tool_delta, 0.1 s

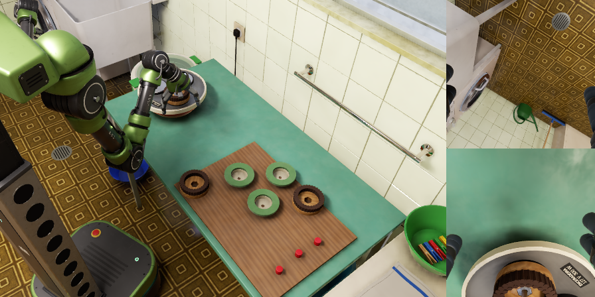R -165 1001 1158, 0 100 1, -96 1 -27, 121, tips 0 -70 145, 12 69 147, -12 69 147. L -904 1028 1634, -11 88 46, -55 33 -76, 126, tips 0 75 145, 12 -74 147, -12 -74 147. Base. Camera 1981, 0 73 68, 100 0 0

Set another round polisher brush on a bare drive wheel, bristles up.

R577505516500501518499t500499500i500500500m500500500 L500500500 B500500500
